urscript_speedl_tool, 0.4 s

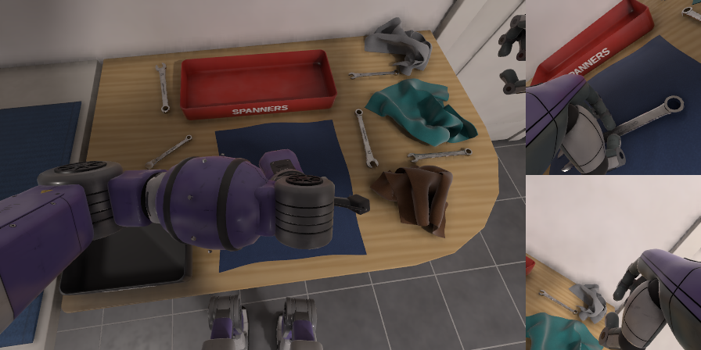R 363 290 311, -4 91 42, -9 -42 90, 9, tips 17 30 106, 18 64 108, 6 43 75, -10 40 66. L 41 479 188, 0 100 0, 19 0 -98, 2, tips 17 -34 107, 18 -56 108, 6 -45 62, -10 -43 56. Base. Head 0 66. Camera 493, 0 91 41, 100 0 0

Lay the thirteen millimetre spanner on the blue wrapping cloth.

speedl(in_tool([0.000, 0.000, 0.000, 0.00, 0.00, 0.00]), a=5) # right
rq_move(231) # right
set_thumb([0.000, 0.000, 0.000]) # right
set_index([0.000, 0.000, 0.000]) # right
set_middle([0.000, 0.000, 0.000]) # right
set_ring([0.000, 0.000, 0.000]) # right
speedl(in_tool([-0.001, 0.000, 0.022, 0.00, 0.00, 0.00]), a=5) # left
rq_move(255) # left
set_thumb([0.000, 0.000, 0.000]) # left
set_index([0.000, 0.000, 0.000]) # left
set_middle([0.000, 0.000, 0.000]) # left
set_ring([0.000, 0.000, 0.000]) # left
set_base([0.000, 0.000, 0.000])
set_head([0.00, 0.00])
